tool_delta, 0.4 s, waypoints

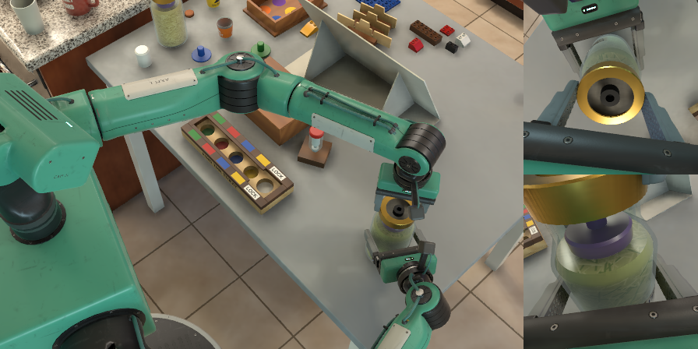R 258 1158 619, -18 31 93, 98 0 19, 91. L 258 1053 616, 0 100 1, -97 0 24, 75. Base. Camera 2085, -2 83 56, 100 2 0

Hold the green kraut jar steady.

R499500499500500500490 L500500505500500500490 B499500500
